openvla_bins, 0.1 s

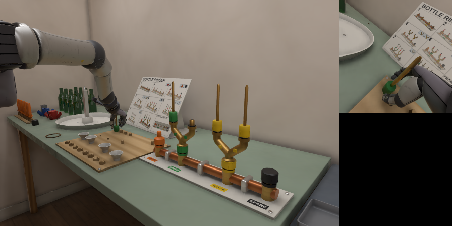R -266 63 1146, -23 90 38, 61 -17 77, 38, tips 13 13 105, 20 64 105, 5 65 105, -8 34 55. Base. Camera 318, -1 -98 -20

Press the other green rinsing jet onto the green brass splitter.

128 128 128 128 128 128 105 128 132 128 128 126 128 128 124 128 128 128 128 128 128 128
